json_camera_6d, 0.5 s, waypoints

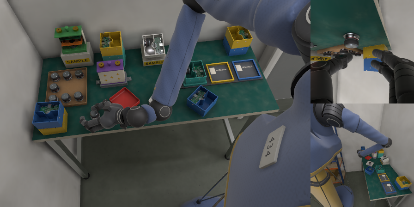R -276 48 1050, -80 0 60, -40 75 -53, 47, tips 0 -36 177, 15 34 178, -15 34 178. Base. Camera 980, -1 -52 -85
{"arm": {"position": [-0.276, 0.048, 1.050], "rotation": [0.445, 0.667, 0.598, -0.402, 0.745, -0.532], "gripper": 0.047, "thumb": [0.000, -0.036, 0.177], "index": [0.015, 0.034, 0.178], "middle": [-0.015, 0.034, 0.178]}, "base": [0.000, 0.000, 0.000]}

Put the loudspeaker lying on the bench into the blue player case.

{"arm": {"position": [-0.278, 0.051, 1.053], "rotation": [0.334, 0.755, 0.564, -0.445, 0.654, -0.611], "gripper": 0.047, "thumb": [0.000, -0.036, 0.177], "index": [0.015, 0.034, 0.178], "middle": [-0.015, 0.033, 0.178]}, "base": [0.000, 0.000, 0.001]}
